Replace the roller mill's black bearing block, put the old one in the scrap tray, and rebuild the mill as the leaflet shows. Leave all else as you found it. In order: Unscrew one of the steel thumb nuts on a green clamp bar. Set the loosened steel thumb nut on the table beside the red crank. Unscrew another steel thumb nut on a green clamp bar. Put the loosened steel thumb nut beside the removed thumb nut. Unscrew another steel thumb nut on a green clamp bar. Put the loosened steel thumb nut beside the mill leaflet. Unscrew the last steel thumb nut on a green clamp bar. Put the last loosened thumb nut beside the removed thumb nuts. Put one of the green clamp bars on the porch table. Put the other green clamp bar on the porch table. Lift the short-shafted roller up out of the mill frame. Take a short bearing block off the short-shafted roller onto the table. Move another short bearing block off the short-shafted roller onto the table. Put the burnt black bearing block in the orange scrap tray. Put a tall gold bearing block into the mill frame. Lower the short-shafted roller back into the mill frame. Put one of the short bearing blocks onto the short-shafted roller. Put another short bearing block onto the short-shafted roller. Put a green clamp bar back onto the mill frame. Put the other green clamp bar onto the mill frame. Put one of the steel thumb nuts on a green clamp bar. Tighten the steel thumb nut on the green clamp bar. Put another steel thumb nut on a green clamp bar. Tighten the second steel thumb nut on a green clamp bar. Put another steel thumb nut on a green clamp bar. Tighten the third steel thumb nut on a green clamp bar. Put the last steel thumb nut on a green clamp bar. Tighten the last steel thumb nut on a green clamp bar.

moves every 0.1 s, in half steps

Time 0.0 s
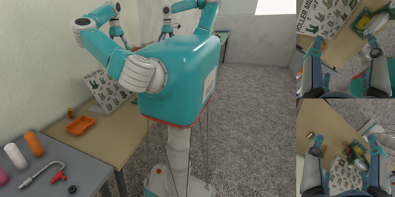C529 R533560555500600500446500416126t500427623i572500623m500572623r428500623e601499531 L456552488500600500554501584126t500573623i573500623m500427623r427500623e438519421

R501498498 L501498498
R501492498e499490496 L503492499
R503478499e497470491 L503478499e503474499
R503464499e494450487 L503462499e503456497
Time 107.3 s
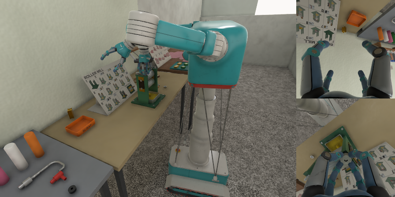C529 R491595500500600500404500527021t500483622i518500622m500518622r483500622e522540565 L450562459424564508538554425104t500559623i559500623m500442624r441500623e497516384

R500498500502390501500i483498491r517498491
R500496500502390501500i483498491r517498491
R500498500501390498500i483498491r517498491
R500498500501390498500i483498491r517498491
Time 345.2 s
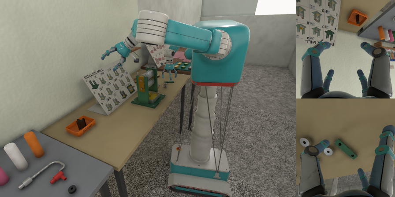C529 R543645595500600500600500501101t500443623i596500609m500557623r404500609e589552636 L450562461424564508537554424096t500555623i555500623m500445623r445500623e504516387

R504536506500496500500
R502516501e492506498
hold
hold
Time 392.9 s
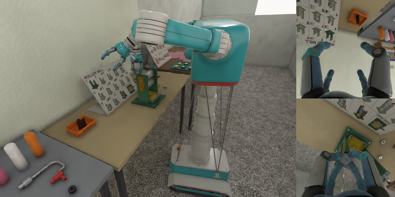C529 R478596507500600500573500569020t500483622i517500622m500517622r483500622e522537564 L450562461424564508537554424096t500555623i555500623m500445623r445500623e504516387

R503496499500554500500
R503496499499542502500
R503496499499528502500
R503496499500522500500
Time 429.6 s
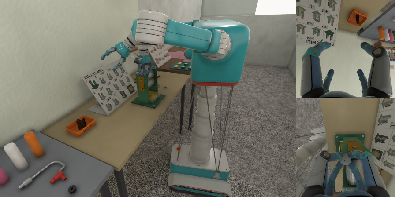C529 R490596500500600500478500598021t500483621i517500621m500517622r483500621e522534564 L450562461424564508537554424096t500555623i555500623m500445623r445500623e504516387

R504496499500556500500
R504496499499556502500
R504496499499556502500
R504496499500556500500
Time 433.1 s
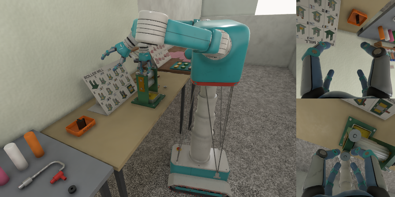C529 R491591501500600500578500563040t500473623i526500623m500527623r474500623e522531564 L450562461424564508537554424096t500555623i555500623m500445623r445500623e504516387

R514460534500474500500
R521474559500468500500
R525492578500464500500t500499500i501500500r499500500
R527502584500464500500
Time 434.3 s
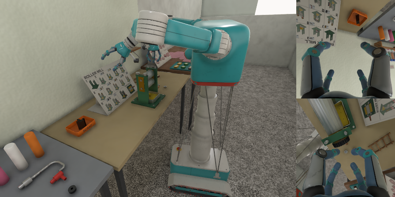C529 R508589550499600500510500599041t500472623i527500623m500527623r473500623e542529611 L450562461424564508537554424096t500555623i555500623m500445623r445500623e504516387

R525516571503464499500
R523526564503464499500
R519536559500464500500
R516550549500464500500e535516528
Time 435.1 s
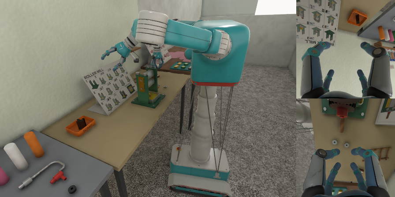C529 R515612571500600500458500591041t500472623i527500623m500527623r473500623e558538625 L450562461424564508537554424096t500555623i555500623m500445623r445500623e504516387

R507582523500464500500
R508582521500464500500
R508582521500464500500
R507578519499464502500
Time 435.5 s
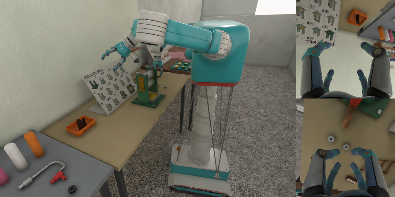C529 R517630576500600500435500576041t500472623i527500623m500527623r473500623e559547626 L450562461424564508537554424096t500555623i555500623m500445623r445500623e504516387

R506576514499466502500e499532496
R503572509500470500500
R502566507500474500500
R503550505500482500500
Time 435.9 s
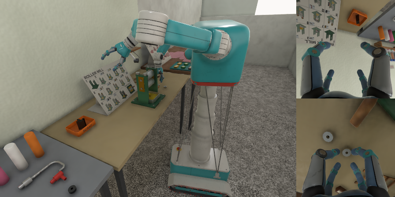C529 R517646578500600500420501560041t500472623i527500623m500527623r473500623e559554624 L450562461424564508537554424096t500555623i555500623m500445623r445500623e504516387

R501530503501488503500
R502512501
R503502499
hold
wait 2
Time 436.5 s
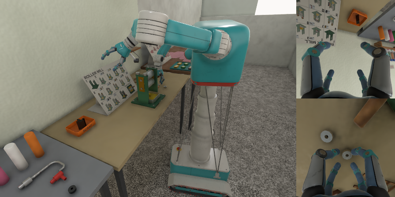C529 R517648578499600500418499557041t500472623i527500623m500527623r473500623e559557624 L450562461424564508537554424096t500555623i555500623m500445623r445500623e504516387

R496508499t500501500i498500500m500498500r503500500
R494520500t500506498i491500497m500491497r509500497
R496526501t500501499i497500499m500497499r503500499
R500522500t500506498i491500497m500491497r509500497
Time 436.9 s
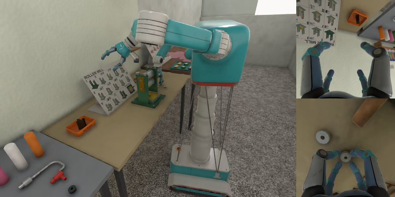C529 R516652578500600500418500557032t500476622i522500621m500522621r478500622e558559622 L450562461424564508537554424096t500555623i555500623m500445623r445500623e504516387

Rt500500501i500500501m500500501r500500501
R502502501500500500500t500505499i493500498m500493498r507500498
Rt500497502i506500502m500506502r494500502
Rt500502502i499500502m500499502r501500502
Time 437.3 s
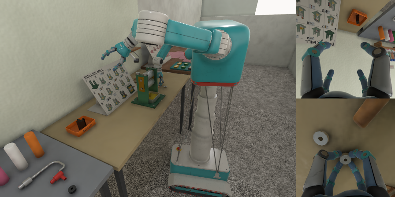C529 R516654578500600500418500557027t500478622i519500621m500519621r481500621e558560622 L450562461424564508537554424096t500555623i555500623m500445623r445500623e504516387

Ri504500502m500504502r497500502
R501498498t500505501r498500501
Rt500502499i498500499m500498499r503500499
Rt500506497i490500496m500490496r510500496
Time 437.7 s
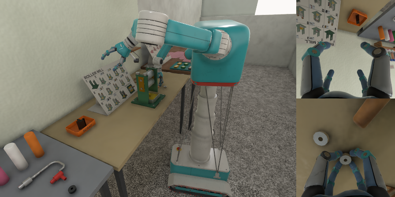C529 R516654578500600500418500557028t500481624i522500623m500522623r479500623e557560622 L450562461424564508537554424096t500555623i555500623m500445623r445500623e504516387

Rt500503499i495500500m500495500r505500500
Rt500499501i500500501m500502501r499500501
Rt500504498i496500498m500495498r505500498
Rt500509495i488500494m500487493r514500493
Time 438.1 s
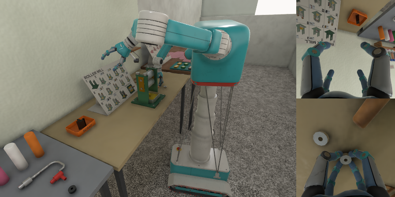C529 R516654578500600500418500557025t500481623i519500623m500520623r481500623e557560622 L450562461424564508537554424096t500555623i555500623m500445623r445500623e504516387

Rt500513493i483500490m500481490r519500489
Ri484500491m500483491r517500490
Ri484500492r517500491
Rt500511495
hold
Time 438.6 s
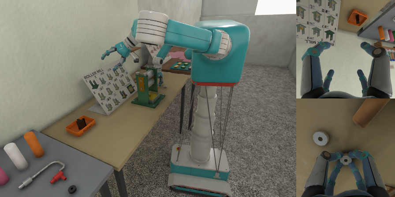C529 R516654578500600500418500557021t500483622i517500621m500517622r483500622e557560622 L450562461424564508537554424096t500555623i555500623m500445623r445500623e504516387

hold
R502482501500498500500
R502464501500492500500
R501440498500482500500
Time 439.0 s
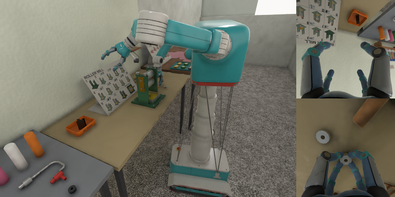C529 R516650578500600500417500555021t500483622i517500621m500517622r483500622e558558623 L450562461424564508537554424096t500555623i555500623m500445623r445500623e504516387

R501424496500472500500
R500412494500466500500
R497412491500464500500
R494412486502464501500
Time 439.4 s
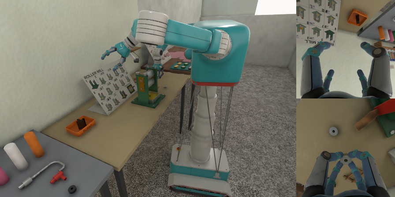C529 R516633577500600499406500534021t500483622i517500621m500517622r483500622e559547625 L450562461423564508537554424096t500555623i555500623m500445623r445500623e504516387

R493412483503464499500
R493412481501464498500
R492414479500464500500e492448493 Le500498500
R492414479500464500500
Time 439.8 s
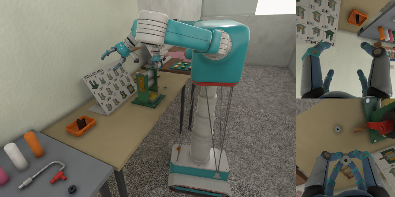C529 R513614573500600500400500508021t500483622i517500621m500517622r483500622e557536625 L450562461424564508537554424096t500555623i555500623m500445623r445500623e504516387

R490414478502462501500
R490418474502462501500
R487424468500464500500
R483434463501464498500
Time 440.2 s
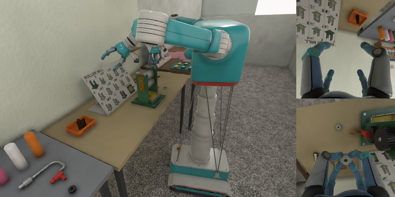C529 R510597567499600500402499480021t500483622i517500621m500517622r483500622e555528622 L450562461424564508537554424096t500555623i555500623m500445623r445500623e504516387

R479444455501464498500
R474456445500464500500
R470466438502464501500
R468478431502464501500
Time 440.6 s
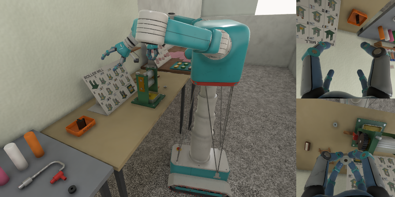C529 R504587556500600500411500455021t500483622i517500621m500517622r483500622e546525614 L450562461424564508537554424096t500555623i555500623m500445623r445500623e504516387

R466486428500466500500
R468492435500470500500e456498446
R475494448500474500500e467496454
R484500465499482502500
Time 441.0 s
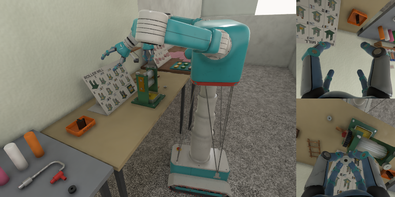C529 R497585542500600500424500435021t500483622i517500621m500517622r483500622e536525602 L450562461424564508537554424096t500555623i555500623m500445623r445500623e504516387

R492504479
R497502491500498500500
hold
hold
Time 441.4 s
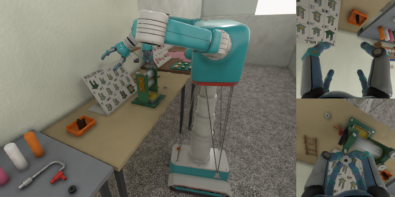C529 R495586539500600500426500432021t500483622i517500621m500517622r483500622e534525599 L450562461424564508537554424096t500555623i555500623m500445623r445500623e504516387

hold
hold
R502502501
R502504501
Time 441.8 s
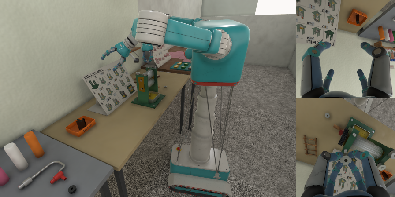C529 R495586540500600500426500433021t500483622i517500621m500517622r483500622e534525600 L450562461424564508537554424096t500555623i555500623m500445623r445500623e504516387

R504508501
R502508501
R502508501
R501510498
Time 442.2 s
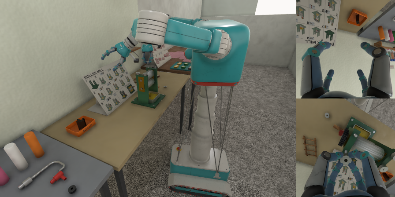C529 R496588540500600500426500433021t500483622i517500621m500517622r483500622e534526600 L450562461424564508537554424096t500555623i555500623m500445623r445500623e504516387

R503510499
R502508501
R502508501
R503506499
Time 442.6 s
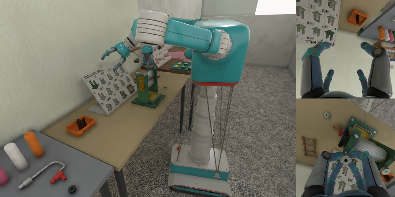C529 R496591540500600500426500433021t500483622i517500621m500517622r483500622e534528600 L450562461424564508537554424096t500555623i555500623m500445623r445500623e504516387

R503504499
R503502499
R502504501
R500504500
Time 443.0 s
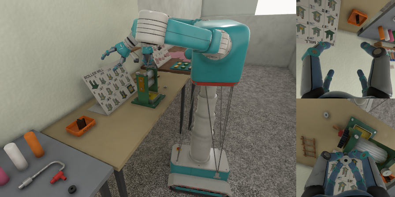C529 R496592540500600500426500433021t500483622i517500621m500517622r483500622e534528600 L450562461424564508537554424096t500555623i555500623m500445623r445500623e504516387

R500504500
R503506499
R503508499
R503508499
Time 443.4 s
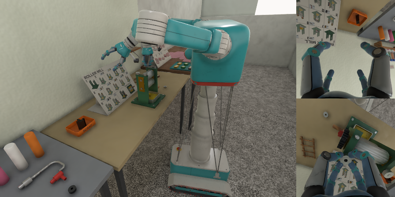C529 R496594540500600500426500433021t500483622i517500621m500517622r483500622e534529600 L450562461424564508537554424096t500555623i555500623m500445623r445500623e504516387

R502506501
R502506501
R503504499
R503502499
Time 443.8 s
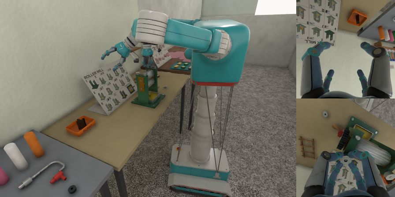C529 R495595540500600500426500433020t500483622i517500621m500517622r483500622e534530600 L450562461424564508537554424096t500555623i555500623m500445623r445500623e504516387

hold
hold
R503502499500544500500
R503502499497588501500
R503502499497606501500
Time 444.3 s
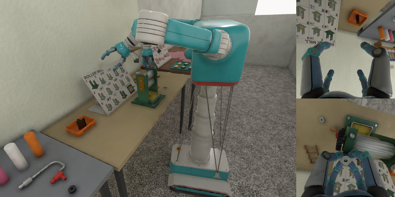C529 R495595540500600500409500459020t500483622i517500621m500517622r483500622e534530600 L450562461424564508537554424096t500555623i555500623m500445623r445500623e504516387

R503502499500610500500e501490498
R503502499500610500500
R502502501498610499500
R502502501497610501500
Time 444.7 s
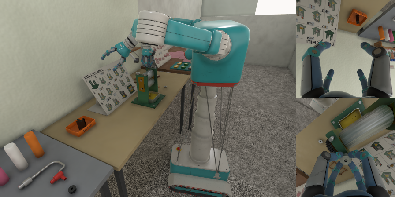C529 R496595540500600500407500536020t500483622i517500621m500517622r483500622e534529599 L450562461423564508537554424096t500555623i555500623m500445623r445500623e504516387

R502502501500610500500
R502502501500610500500
R502502501500608500500
R502502501499610502500e501488498
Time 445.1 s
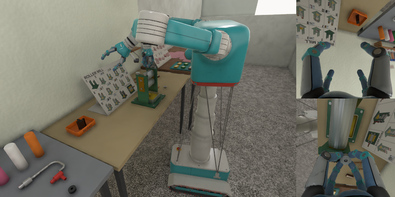C529 R496595540500600500461500592020t500483622i517500621m500517622r483500622e534528599 L450562461423564508537554424096t500555623i555500623m500445623r445500623e504516387

R502502501500610500500
R502502501498610499500
R502502501498610499500
R504502501500608500500
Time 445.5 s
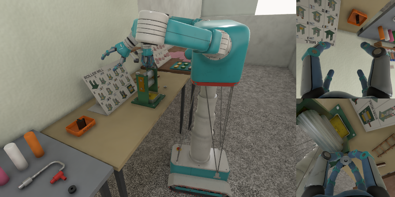C529 R495595540500600499539501592020t500483622i517500621m500517621r483500622e534526599 L450562461424564508537554424096t500555623i555500623m500445623r445500623e504516387

R504502501500610500500
R504502501500610500500
R504502501500610500500e499488496
R504502501500608500500
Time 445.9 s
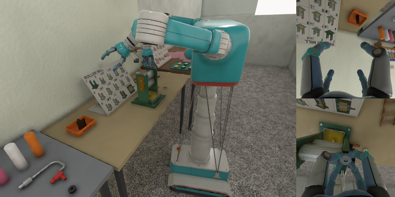C529 R495595540500600499590500544020t500483622i517500621m500517621r483500622e534524598 L450562461424564508537554424096t500555623i555500623m500445623r445500623e504516387

R504502501500610500500
R504502501500610500500
R504502501500610500500t500511494i485500493m499484492
R504502501500610500500e500486494
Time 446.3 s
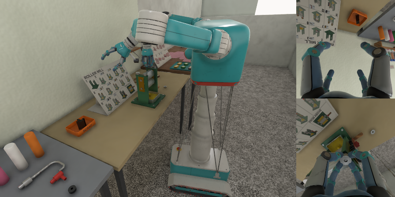C529 R495595540499600500590501457020t500483622i517500621m500517621r483500622e534522598 L450562461424564508537554424096t500555623i555500623m500445623r445500623e504516387

R504502501498608499500
R504502501498608499500
R504502501500610500500
R504502499500610500500
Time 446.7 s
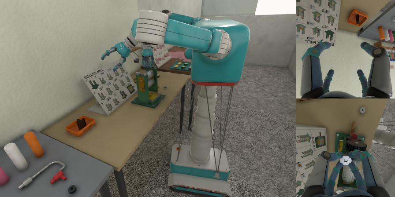C529 R495595540499600500532500405020t500483622i517500621m500517621r483500622e534520597 L450562461424564508537554424096t500555623i555500623m500445623r445500623e504516387

R504504499500602500500t500508496i489500495m499488494r513500494
R504502499498566499500t500503499i496500499m500496499r505500499
Rt500499500i501500500m500501500r499500500
R504500499501504498500t500498500i502500500m500502500r498500500
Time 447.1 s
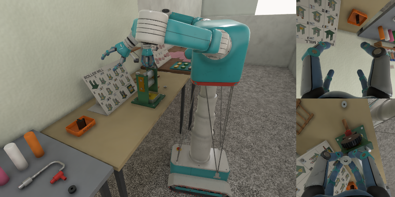C529 R495595540499600500484499401022t500482622i518500622m500518622r482500623e534518596 L450562461424564508537554424096t500555623i555500623m500445623r445500623e504516387

R504498499501492498500t500497500i503500500m500503500r497500500
R502496501500454500500t500496500i504500500m500504500r497500500e502496501
R502496501500414500500t500494501i506500501m500506501r494500500
R503496499500394500500t500495501i505500501
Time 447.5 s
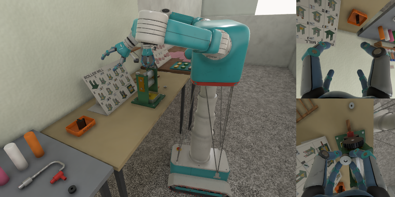C529 R496595540500600500516500401031t500478623i522500622m500523622r478500623e534518596 L450562461424564508537554424096t500555623i555500623m500445623r445500623e504516387

R503498499500392500500t500496500i504500501
R500498500502390501500t500498500i503500501m500502501
R500498500502392501500r499500500
R503498499500390500500t500499500
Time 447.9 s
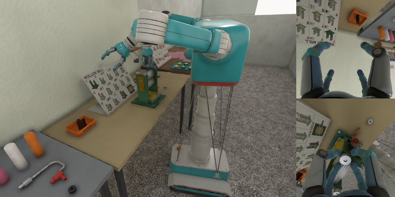C529 R495595540500600500582500443038t500474623i526500623m500526623r474500623e534521597 L450562461424564508537554424096t500555623i555500623m500445623r445500623e504516387

R503498499500390500500
R502500501500390500500
R502498501500390500500e501502503
R502498501502390501500
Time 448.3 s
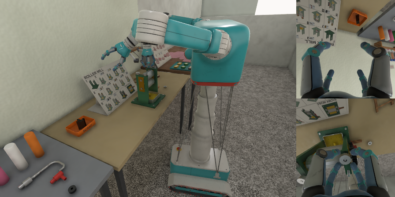C529 R496595540500600500598500521040t500473623i526500623m500526623r474500623e534524598 L450562461424564508537554424096t500555623i555500623m500445623r445500623e504516387

R503498499502392501500
R503498499500392500500
R500498500500390500500
R500498500500390500500
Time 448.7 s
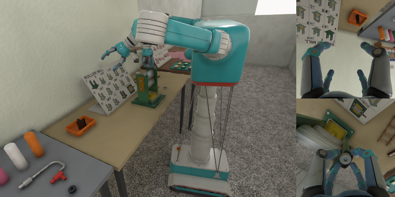C529 R496595540500600500561500579040t500473623i526500623m500526623r474500623e534526599 L450562461424564508537554424096t500555623i555500623m500445623r445500623e504516387

R503498499502392501500
R503498499502392501500
R503498499501390498500e500500500
R502500501501390498500
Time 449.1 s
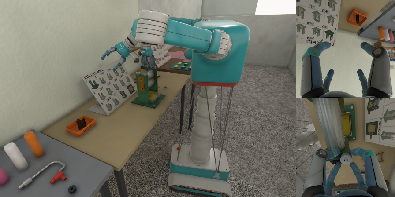C529 R496595540500600500474500597040t500473623i526500623m500526623r474500623e534527599 L450562461424564508537554424096t500555623i555500623m500445623r445500623e504516387

R500498500500392500500
R502498501500392500500
R502498501502390501500
R503498499502390501500
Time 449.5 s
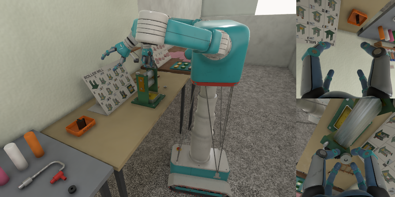C529 R496595540500600500413500548040t500473623i526500623m500526623r474500623e534529600 L450562461424564508537554424096t500555623i555500623m500445623r445500623e504516387

R503498499500390500500
R502498501500392500500
R502498501502390501500t500503501i497500500m500497500r503500501e500500500
R501500498502390501500t500503499i495500498m500494498r504500499
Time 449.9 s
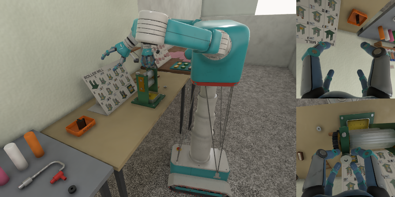C529 R496595540500600500405500469039t500474623i526500623m500526623r474500623e534530600 L450562461424564508537554424096t500555623i555500623m500445623r445500623e504516387

R501498498502398501500t500502500i497500500m500496500r502500500
R502498501501436498500t500505500i496500500m500495500r505500500
R502498501500472500500t500504501i497500501
Rt500504500i496500500m500495500r504500500
